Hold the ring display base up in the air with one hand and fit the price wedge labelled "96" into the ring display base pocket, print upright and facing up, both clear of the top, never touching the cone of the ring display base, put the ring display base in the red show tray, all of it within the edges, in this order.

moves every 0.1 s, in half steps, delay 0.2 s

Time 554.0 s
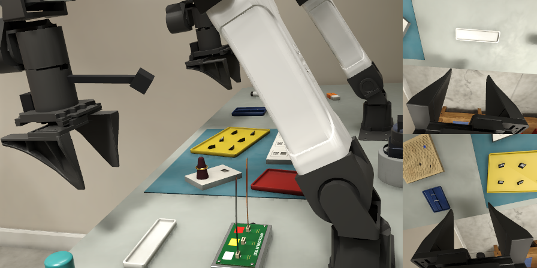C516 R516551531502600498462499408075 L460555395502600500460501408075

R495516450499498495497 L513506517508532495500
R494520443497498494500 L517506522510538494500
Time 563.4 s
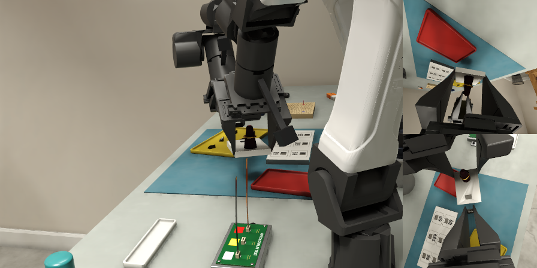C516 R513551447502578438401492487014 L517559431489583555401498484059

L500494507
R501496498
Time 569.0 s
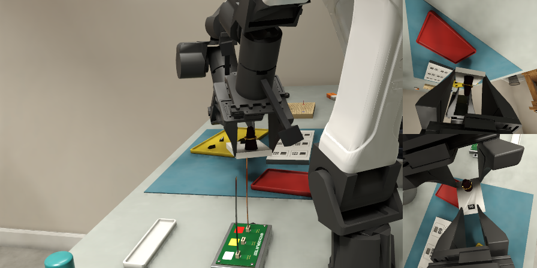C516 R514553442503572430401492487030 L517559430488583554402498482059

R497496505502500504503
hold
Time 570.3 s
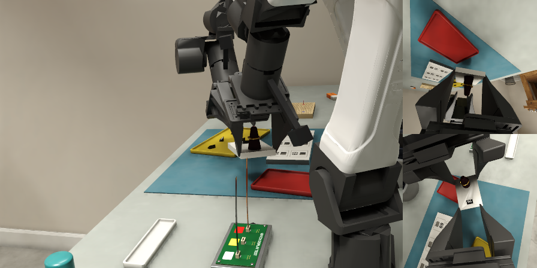C516 R513551446503572431401491486041 L519559430484583554403498475059

R493498540500500500503 L535508493504460500500
R493496531 L533508492503460502500
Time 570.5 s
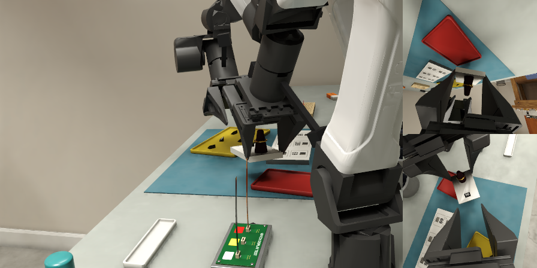C516 R513551451503572431401491486047 L523561428476583550409498460059

R494496522 L533508492503460502500
L534510490503460502500
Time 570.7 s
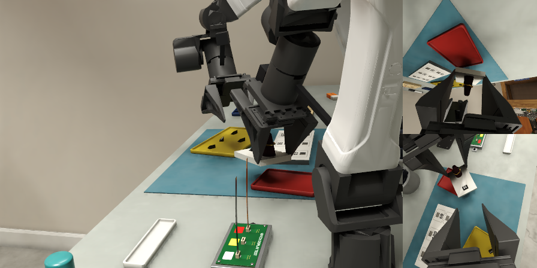C516 R512550453503572431401491486050 L526562427471583548413498450059

R497498505 L534512490503460502500
L534510490503460502500
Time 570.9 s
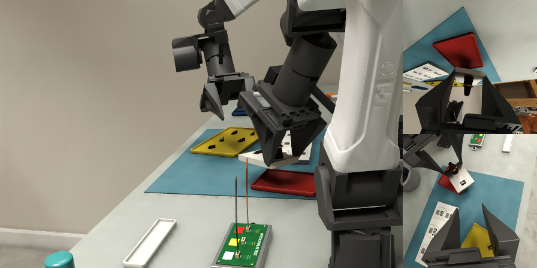C516 R512550455503572431401491486050 L529563426464582544421498439059

L532508493503462502500
L525504496503470502500
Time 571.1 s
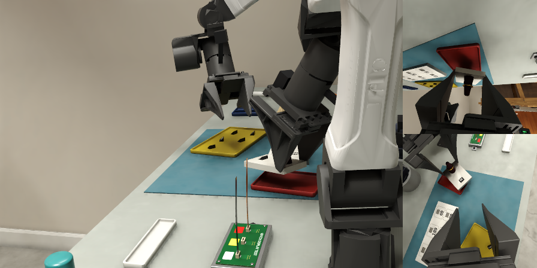C516 R512550455503572431401491486050 L533565424458582538430498429059

L517502499503478502500
L506498501503488502500
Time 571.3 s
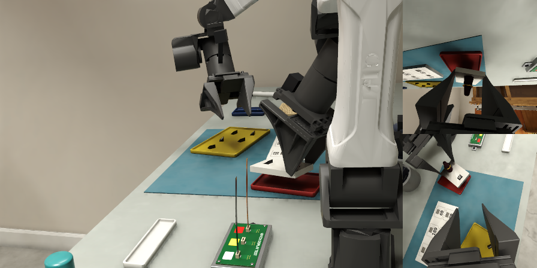C516 R512550455503572431401490486050 L537566423453582532441498419059

L501496503
hold
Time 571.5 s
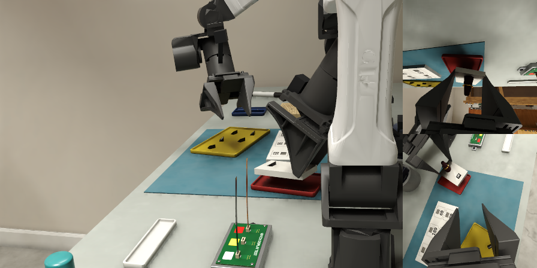C516 R512550455503572431401490486050 L538566423451582530445498417059

hold
hold
hold
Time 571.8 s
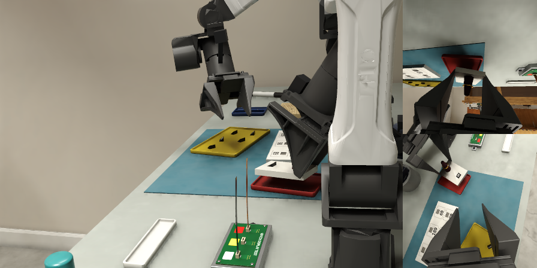C516 R512550455503572431401490486050 L538566423451582530445498416059

hold
L503500511509498501500
L507506516513496498500
L507514516514496496500
L505518512514498496500
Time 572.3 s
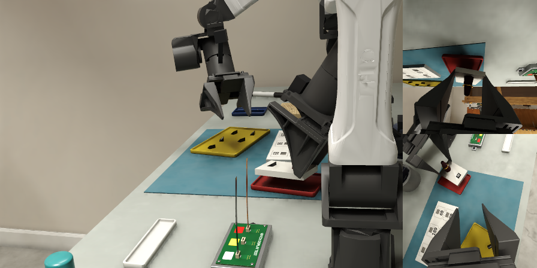C516 R512550455503572431401490486050 L538567424451581532446501416059

L502522508
L501520505
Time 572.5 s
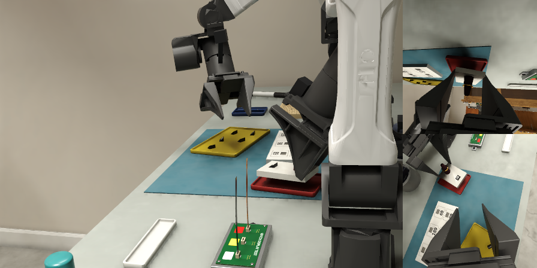C516 R512550455503572431401490486050 L539568425452581534447505415059

L501514505
L501510503
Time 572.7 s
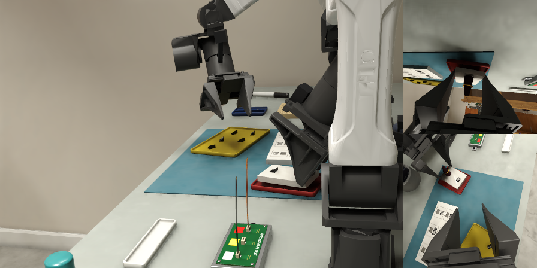C516 R512550455503572431401490486050 L539571425453580536447507416059

hold
hold
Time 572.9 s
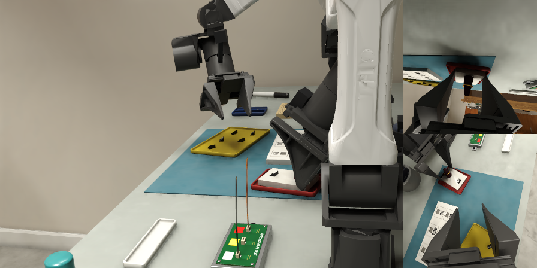C516 R512550455503572431401490486050 L539572425453580537447507416059

hold
L500506500500498500510
L500506500500498500506
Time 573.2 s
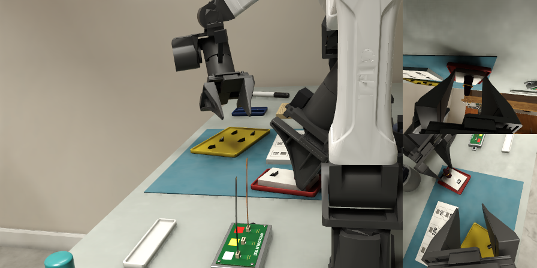C516 R512550455503572431401490486050 L539572426453580537447508416059

hold
hold
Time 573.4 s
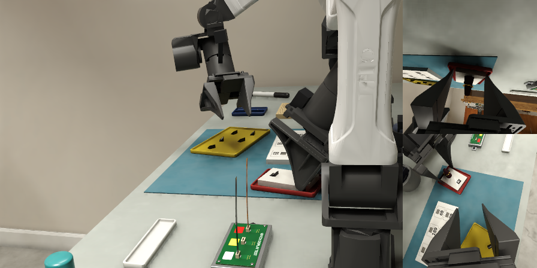C516 R512550455503572431401490486050 L539572426453580537448508415069

hold
L500502500
L500496500
L501488498
L503474499500500500503
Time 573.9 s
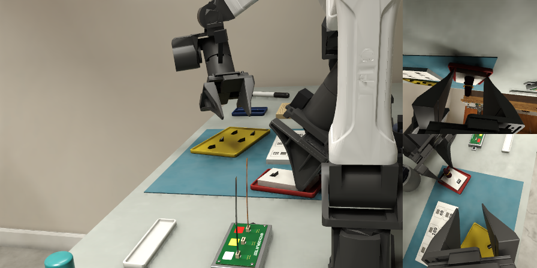C516 R512550455503572431401490486050 L539572426452580537448508415065

L504454500
L510432499503500499508
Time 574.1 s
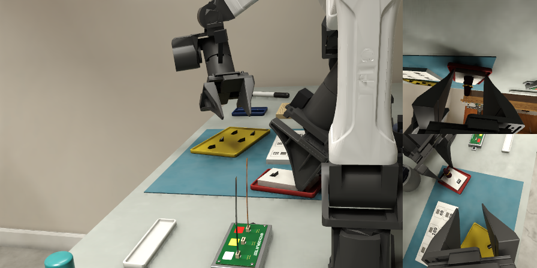C516 R512550455503572431401490486050 L539571425452580536448507415065

L516414493
L518416490
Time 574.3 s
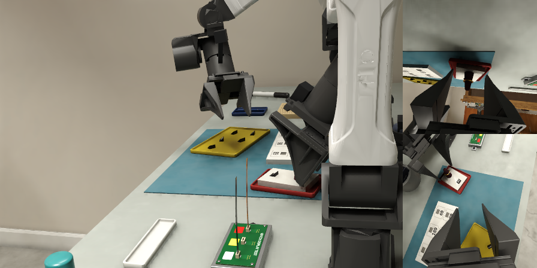C516 R512550455503572431401490486050 L539568425452580536448507415068

L513434489
L507460492
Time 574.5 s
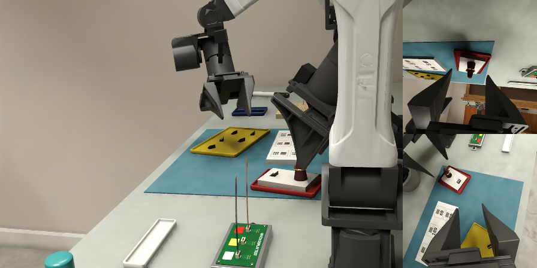C516 R512550455503572431401490486050 L542557424453580537447508415073

L502480497
hold
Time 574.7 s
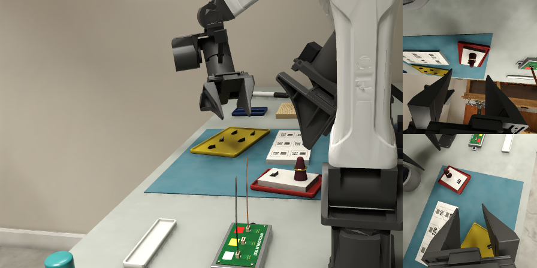C516 R512550455503572431401490486050 L543553424453580537447508415073

hold
hold
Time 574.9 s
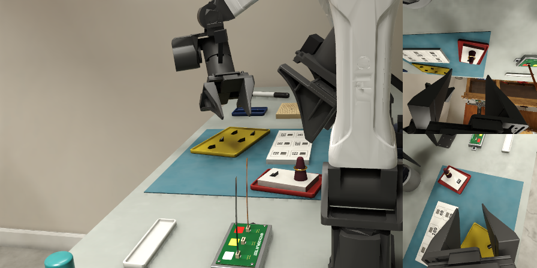C516 R512550455503572431401490486050 L543551423453580536447507415073

hold
hold
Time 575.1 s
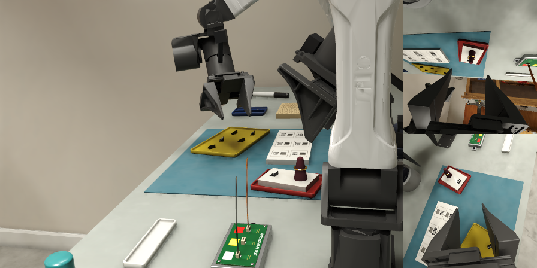C516 R512550455503572431401490486050 L543551423453580536447507415073

hold
hold
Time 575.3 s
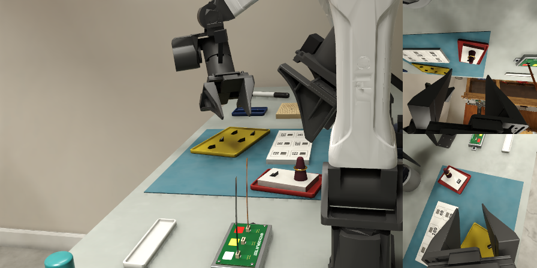C516 R512550455503572431401490486050 L543551423453580536447507415073

hold
hold
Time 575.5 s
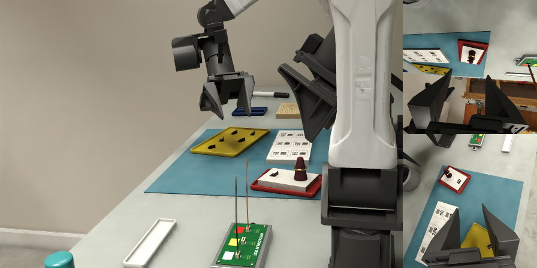C516 R512550455503572431401490486050 L543551423453580536447507415073

hold
hold
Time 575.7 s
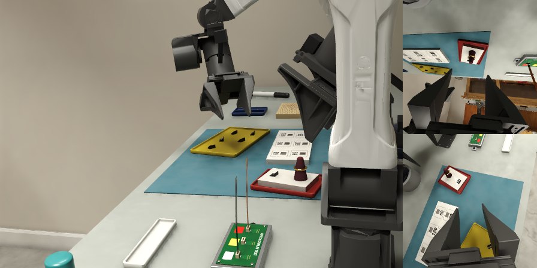C516 R512550455503572431401490486050 L543551423453580536447507415073

done
